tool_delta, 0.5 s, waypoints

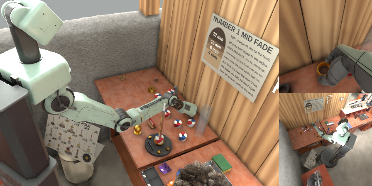R 383 1054 1095, 18 84 52, 95 0 -32, 34, tips 20 19 149, 20 91 150, 8 52 85, -13 48 75. Base. Camera 1836, 3 64 77, 100 -5 0

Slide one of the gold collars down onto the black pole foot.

R512500481500500500485t500509499i501493499m500500492r500501494 B500500500
